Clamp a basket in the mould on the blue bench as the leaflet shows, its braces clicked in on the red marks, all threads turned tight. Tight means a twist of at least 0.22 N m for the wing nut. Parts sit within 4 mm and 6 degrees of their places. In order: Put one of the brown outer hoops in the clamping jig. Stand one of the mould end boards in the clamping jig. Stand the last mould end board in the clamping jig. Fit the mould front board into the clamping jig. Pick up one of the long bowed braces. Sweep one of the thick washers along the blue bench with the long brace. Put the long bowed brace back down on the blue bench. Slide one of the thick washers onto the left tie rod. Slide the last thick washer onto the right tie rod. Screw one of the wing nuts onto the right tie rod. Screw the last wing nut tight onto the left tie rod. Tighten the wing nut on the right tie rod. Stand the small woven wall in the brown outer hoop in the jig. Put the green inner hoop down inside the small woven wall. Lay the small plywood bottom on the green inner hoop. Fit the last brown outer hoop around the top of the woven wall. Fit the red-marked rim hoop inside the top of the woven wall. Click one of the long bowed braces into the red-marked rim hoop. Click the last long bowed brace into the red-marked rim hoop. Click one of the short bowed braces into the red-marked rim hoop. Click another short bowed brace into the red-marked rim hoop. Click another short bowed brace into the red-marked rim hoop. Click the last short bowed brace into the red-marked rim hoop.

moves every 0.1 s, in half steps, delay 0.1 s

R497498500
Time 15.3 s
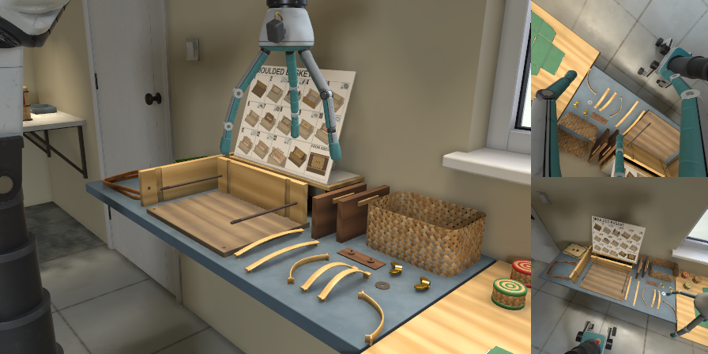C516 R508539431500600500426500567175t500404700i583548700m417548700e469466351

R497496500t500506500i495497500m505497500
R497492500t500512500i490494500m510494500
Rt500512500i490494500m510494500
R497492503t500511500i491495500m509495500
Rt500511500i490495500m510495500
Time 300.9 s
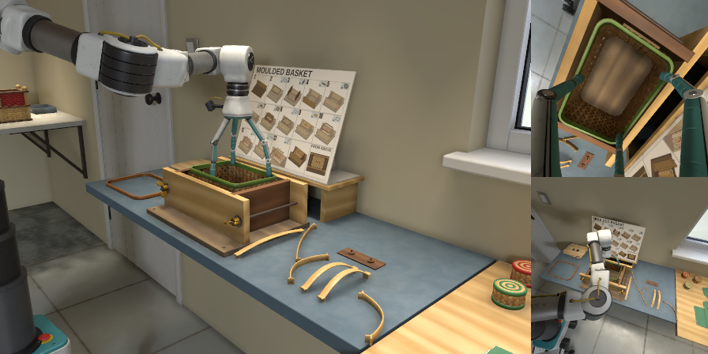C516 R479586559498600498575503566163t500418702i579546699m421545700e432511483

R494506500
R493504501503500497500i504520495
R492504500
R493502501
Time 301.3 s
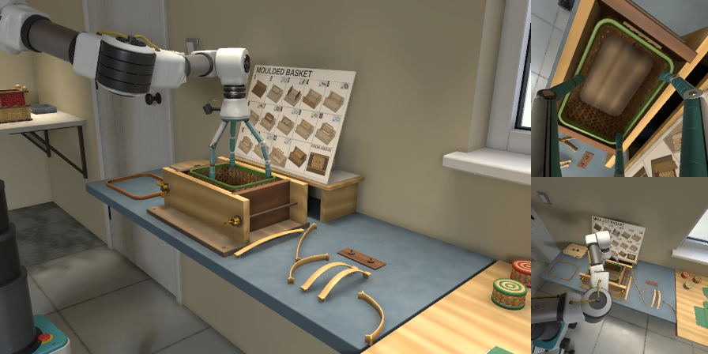C516 R479587559501600499575500566163t500418702i579546699m421545700e431511481

Rm498519495
hold
hold
R496528498e500504503
R496556498m498519495
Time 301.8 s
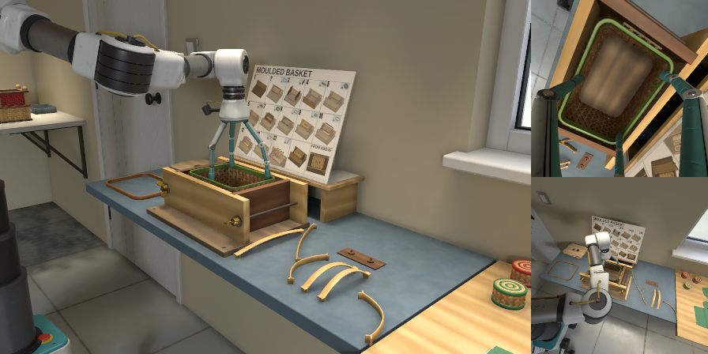C516 R479588560501600500575499566163t500418702i579546700m421545699e431511480

R496580498
R499586499
R499584499500502500500i503519495m498519495
R497580500
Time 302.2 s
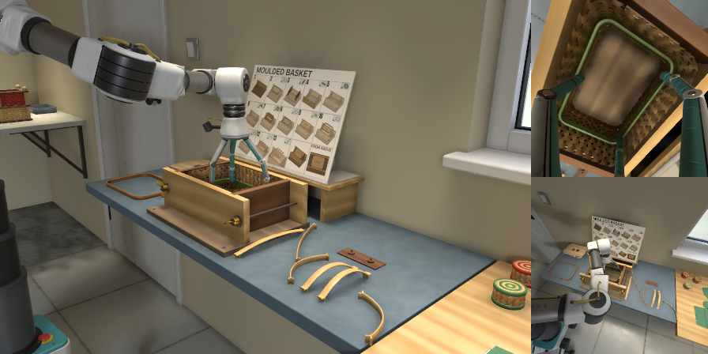C516 R479601559501600499575500566163t500419702i579546700m421546699e430514482

R497562500i503519494
R496542498
R497518500m499519495
R496506498i502519495
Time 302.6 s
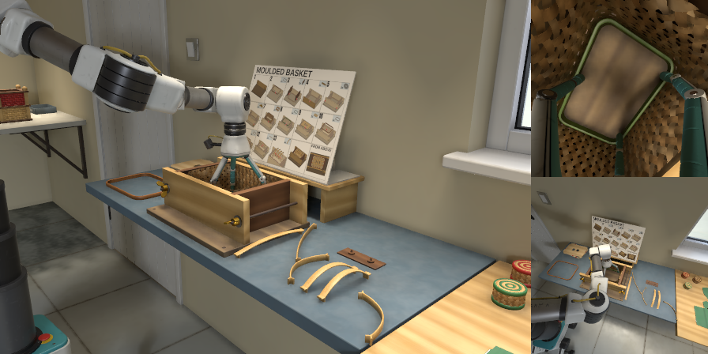C516 R479611559500600499575500566163t500418702i579546699m421546699e429519484

hold
Rm499518496
Ri502519496
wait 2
R497498500499500499500t500485495i497508499m503507499
Rt500495497i492498500m509497500
Rt500498498i489495501m511494501
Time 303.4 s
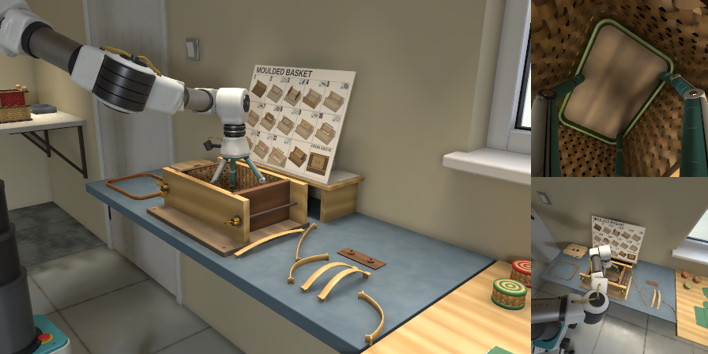C516 R479612559501600500575500566163t500419702i579546699m421546699e429519483

Rt500501499i494497501m506496501
Rt500504499i496496500m503497500
Rt500504500
Rt500519502i475485502m526485502
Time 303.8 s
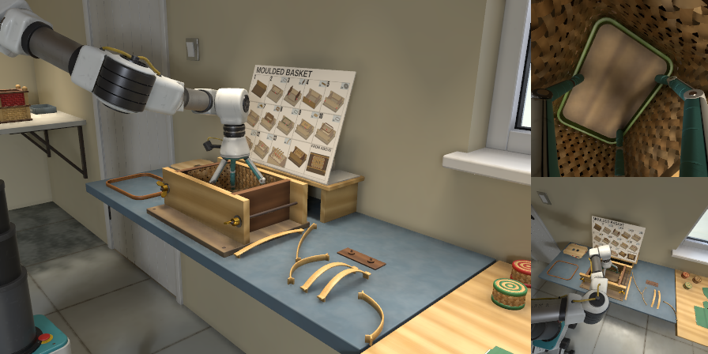C516 R479612559501600499575500566149t500419700i570541700m430540699e429520484

Rt500501500i499500500m501500500
hold
hold
hold
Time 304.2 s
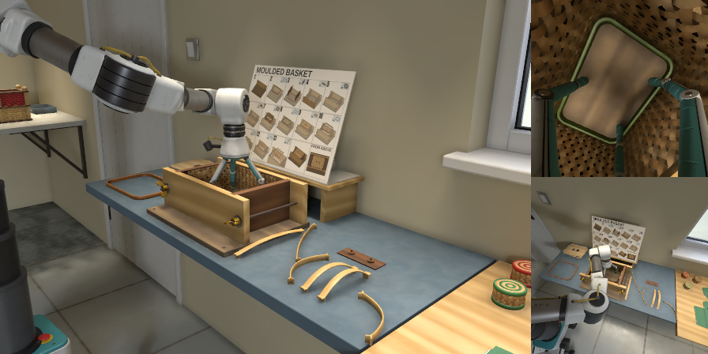C516 R479612559501600499575500566135t500424700i563537700m437537700e429520484

hold
R497460500t500503500i498499500m503498500
R497422500t500509500i493496500m508495500
R499390501t500513500i490494500m511493500
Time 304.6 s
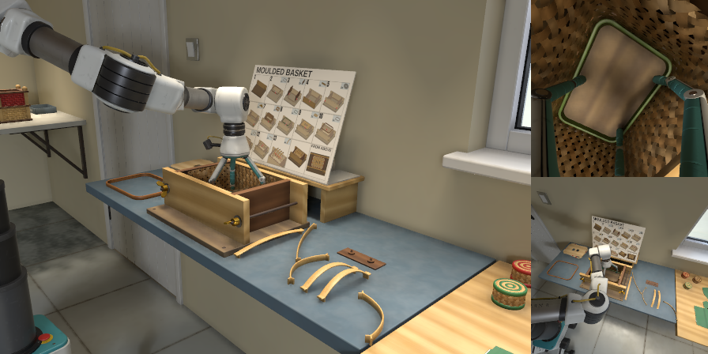C516 R479610559501600499575500566140t500423699i566539700m435538699e429519483

R497382500t500513500i490494500m511493500
R497382500t500513500i490494500m511493500
R494384503500496500500t500513500i490494500m511494500
R485394519501474499500t500513500i490494500m511494500
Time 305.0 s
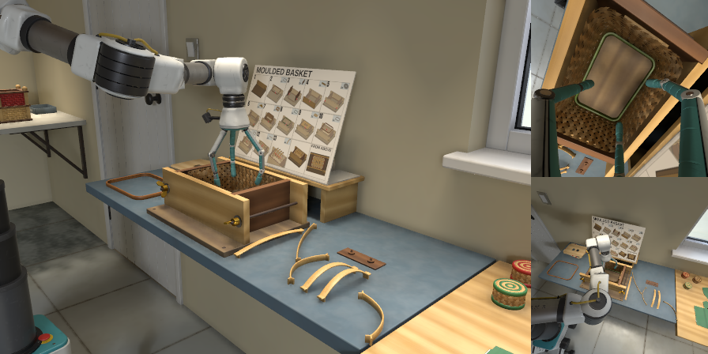C516 R479590559501600500575499566107t500441699i553531700m449529699e430512481

R475406541503448497500t500512500i490494500m511494500
R466426568503424495500t500512500i490494500m511494500e515492529
R462440587502410493500t500512500i490494500m510494500
R460458603502406490500t500512500i490494500m510494500
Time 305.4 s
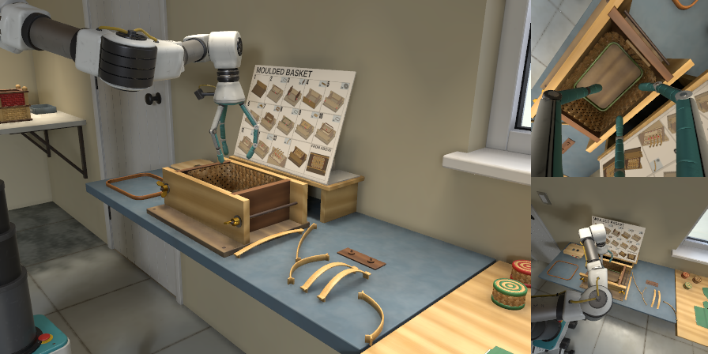C516 R475575567503600502551497586075t500457699i540523700m463522699e432508482

R458470610502408490500t500512500i490494500m510494500
R455486612500412492500t500505500i490494500m509495500
R457494614500414492500t500505500i491495500m504498500
R455504612499416490500t500503500i495498500m503498500
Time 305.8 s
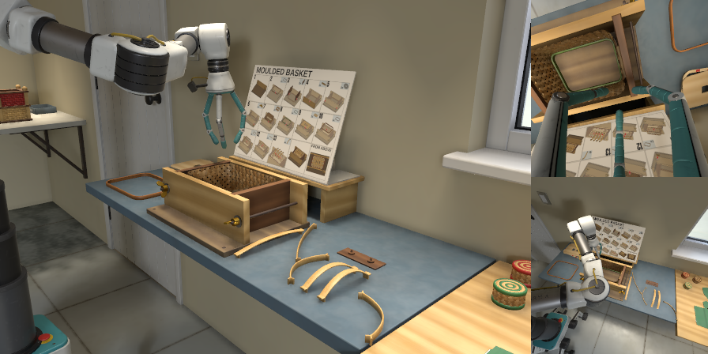C516 R469571586507600505499495600049t500469699i528516700m474515699e435512493

R454510611501418489500t500504499i496498499m505497499
R450518609499420487500t500514497i483490495m519489495
R450522609499422487500t500503499i495497499m503498499
R451528608498422486500t500497501i503502501m495503501
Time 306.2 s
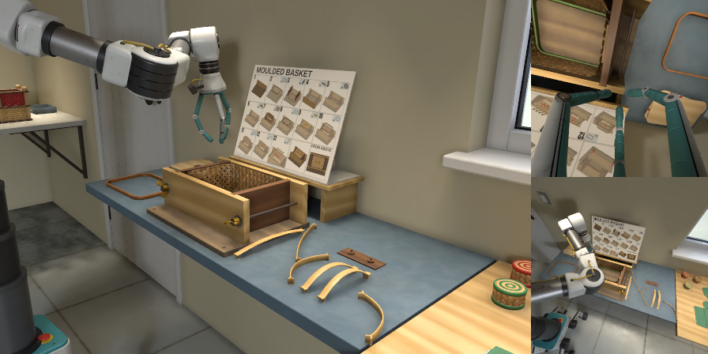C516 R462573605509599509452497588023t500480697i516509697m486508697e436516508

R452532605498424486500t500492502m489506503
R452536605498422486500
R452540602497422484500e490510573
R453542604495420483500
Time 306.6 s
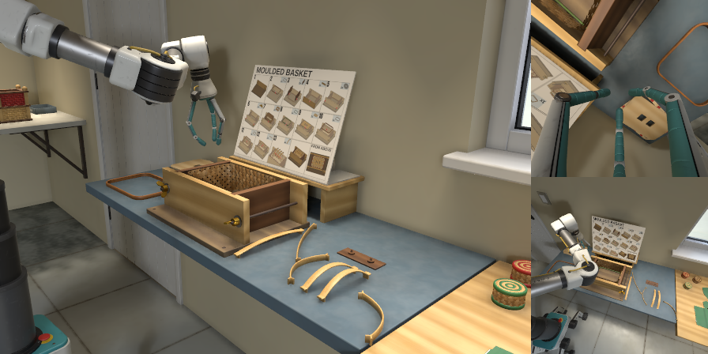C516 R454579623512598512418503557041t500473699i523514699m477513699e435520522

R455544602497420481500
R456548601494418481500
R459550601495416480500
R465554601493416480500
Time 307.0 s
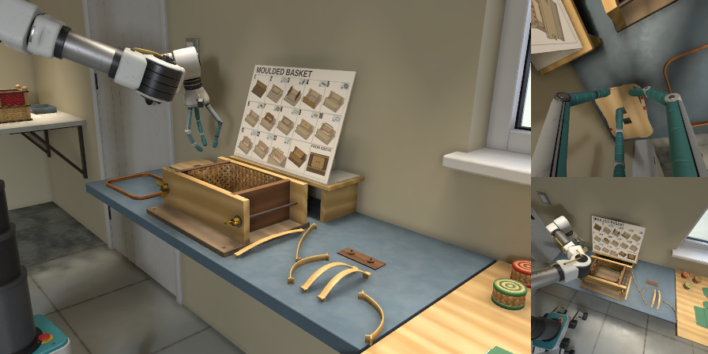C516 R447588641516598516402514513041t500473699i523514699m476513699e433521536

R470552596493420480500
R479536567495444483500
R487518533499470490500
hold
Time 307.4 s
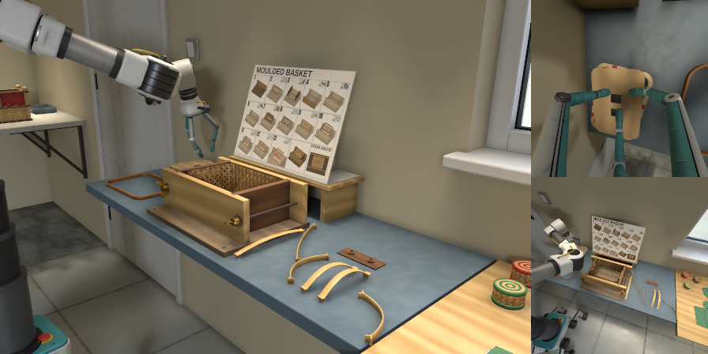C516 R443596656519596519407523472041t500473699i523514699m476513699e428522550

hold
hold
R499496501500500500500
hold
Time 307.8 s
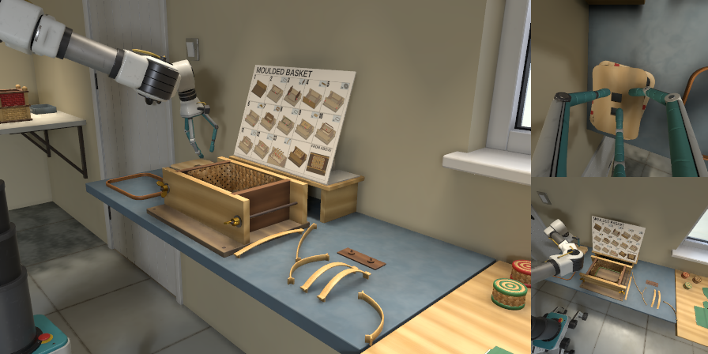C516 R443596657519596520408524470041t500473699i523514699m476513699e428523550

R497496500
R493508517497486497500
R487530549492460491500
R481548581488438487500
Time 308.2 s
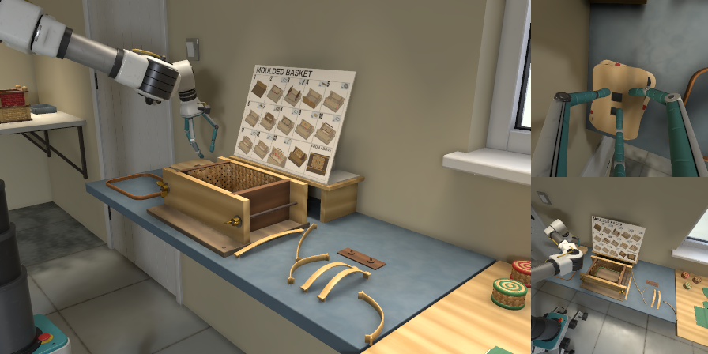C516 R442597658519596520409525466041t500473699i523514699m476513699e428523551

R477560598485426484500
R481550584490438485500
R489528550495462491500
R495508518499484496500
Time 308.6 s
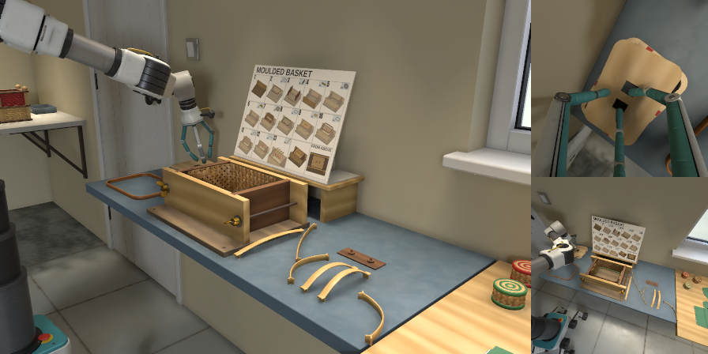C516 R439606673519596519431527433041t500473699i523514699m476513699e420522567

R499500501
hold
hold
hold
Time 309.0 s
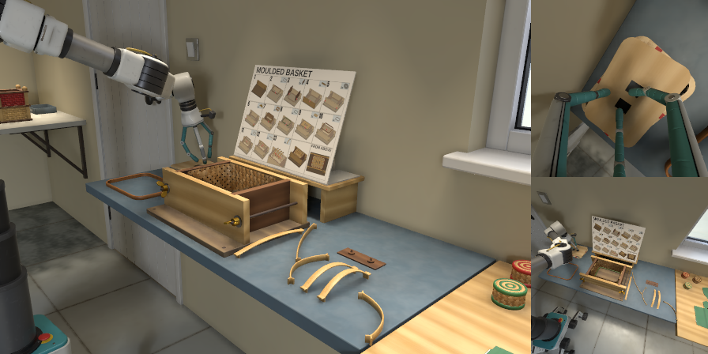C516 R440607674519596520434528430041t500473699i523514699m476513699e418522569

hold
R496498498
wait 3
R500524497500502500500
R503546495500506500500
R502546493
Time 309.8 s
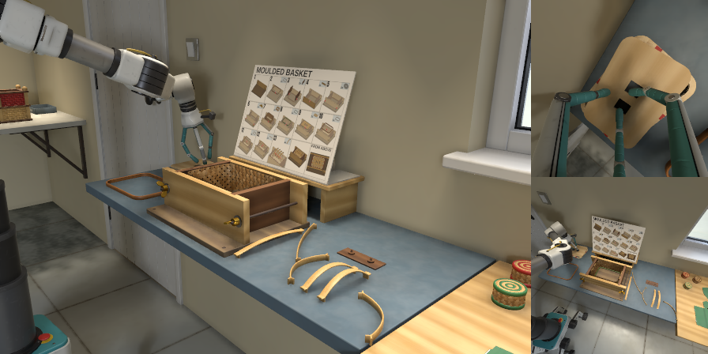C516 R440609674519596520434527430041t500473699i523514699m476513699e418523569

hold
hold
hold
hold
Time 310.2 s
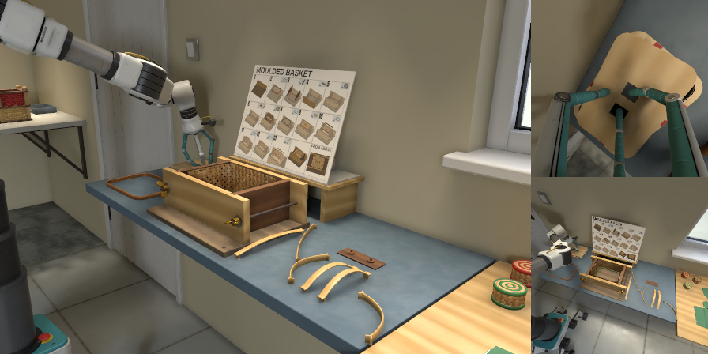C516 R440614673519596520432528432041t500473699i523514699m476513699e416525569

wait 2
Rt500493500i506503500m495503500
Rt500491500m494504500
Rm495503500
Rt500499500i505502501m495503501
Ri506502501m494502501
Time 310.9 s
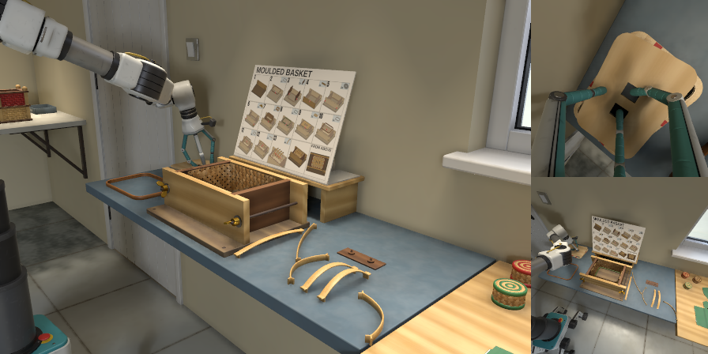C516 R440614673519596520432528432050t500464699i525515699m475515699e416525569

Rt500502500i507503501m494502501
Rm493502501
Ri508503501m492503501
R497500500
Ri509503501m491503501
R497496497
R497472484i510503501m490503501
R495444464i511503502m489503502
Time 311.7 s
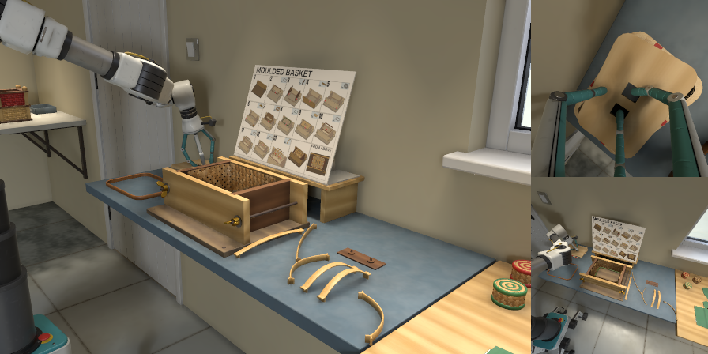C516 R440613673519596520432527432052t500466699i527517699m473517699e416525569

R492420437500500500500
R488410412m490502501e568466407
R489412395500500503500i511501501m489501501
R491414388
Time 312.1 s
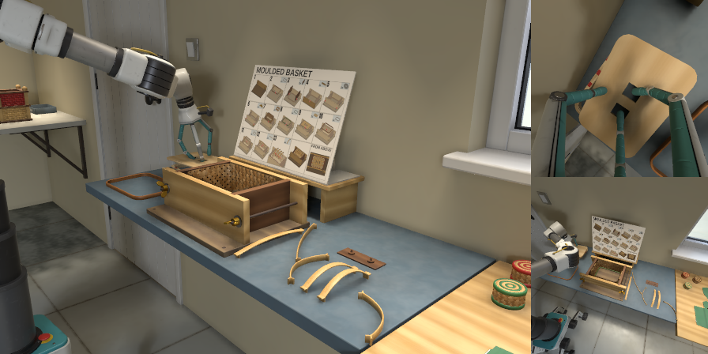C516 R439601662519596520432528432053t500466699i528518700m473518700e425522558

R492416386498502504500m488501501
R492420383i512500501
R497424382497502503500m487501501
R501432378497502505500m487500501
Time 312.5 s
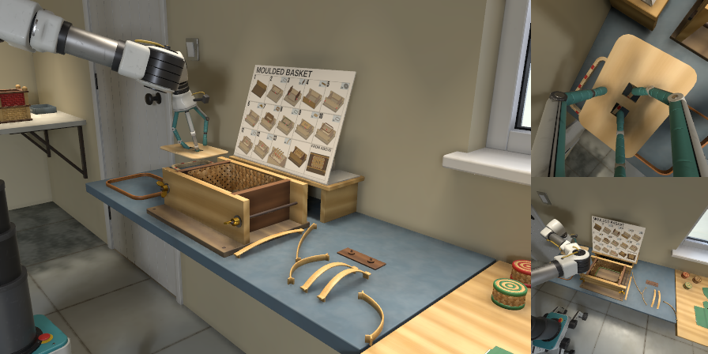C516 R438588642518596520431527432053t500466699i528518700m473518700e434516539

R511438375497502505500i513500501
R518448374497502505500m486500501
R531462373497502505500i514500501
R543474374495502507500m485501501
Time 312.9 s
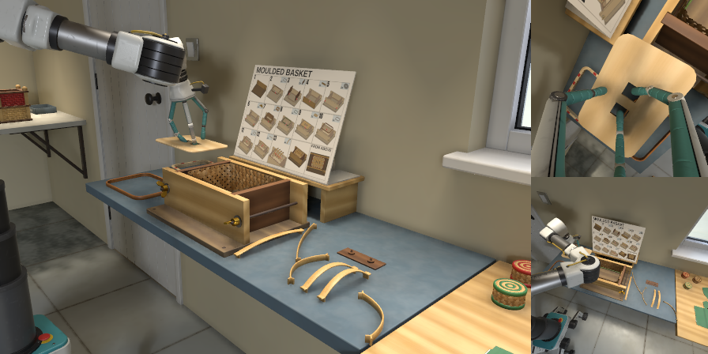C516 R441578621516597519430525433053t500466699i527517699m473517699e439510519

R555488376497504508500i515501501
R563496379497504508500
R569500382497504508500m484501501
R569500382497504505500i516501501
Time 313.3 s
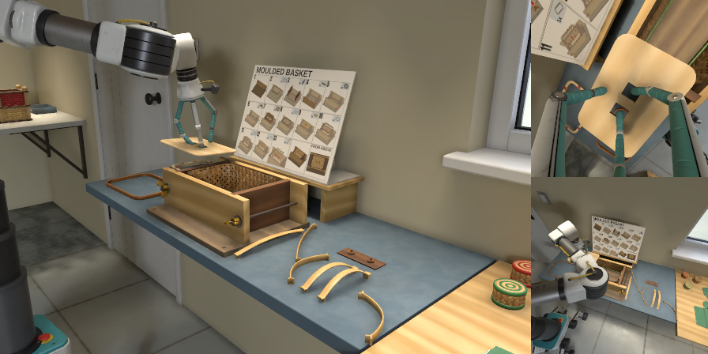C516 R450576600512598517428520434052t500466699i527517699m473517699e438505498

R569502382
R568504381499504501500m483502501
R568508381i517502501
R566514382
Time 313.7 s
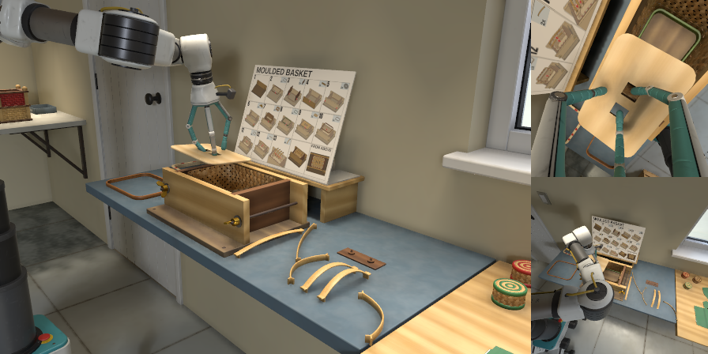C516 R462577579510598516426518435052t500466699i527516699m472516699e434499481

R570520386i518502501m482502501
R568522393m482503501
R549516426i519503502m481503501
R525508462
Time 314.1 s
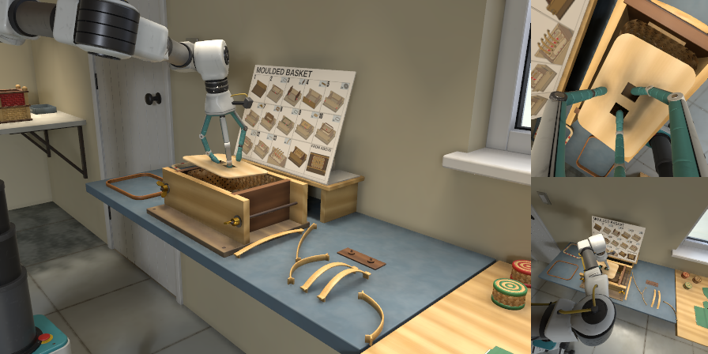C516 R475581560510598516425518436052t500466699i527516699m473516699e428493468

hold
Ri520503501m480503501
hold
Rm479503501
Ri521503501
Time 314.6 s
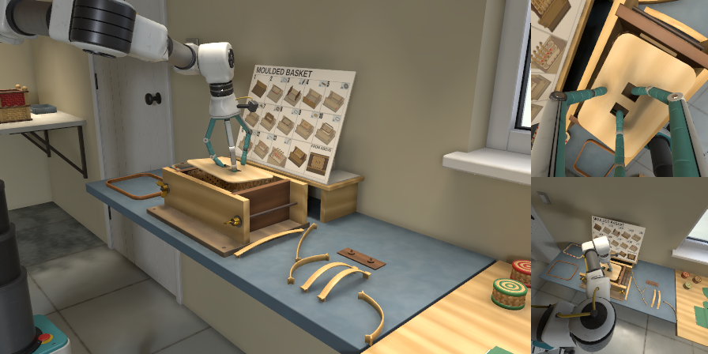C516 R477582557510598516425518436052t500466699i528516699m473516699e427492466

Rm478504501
R496494501
Ri522503501m477504501
hold
Ri523504501
Rm476504501
hold
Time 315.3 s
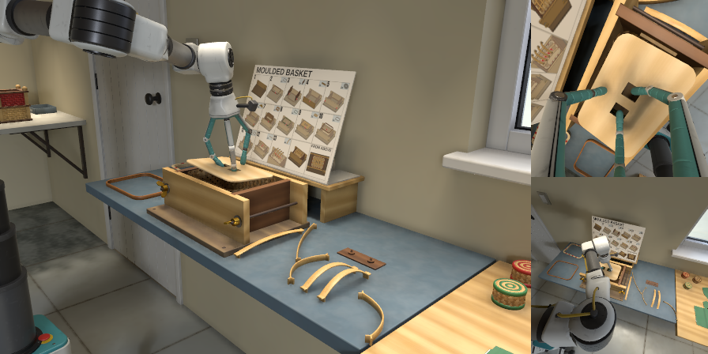C516 R477582557510598516425518436052t500466699i528516699m473516699e427492466

Ri524504501
R496502498501500499500m475505501
R492514497506500495500
R488518495507500493500i525504501m474505501
hold
R500504497
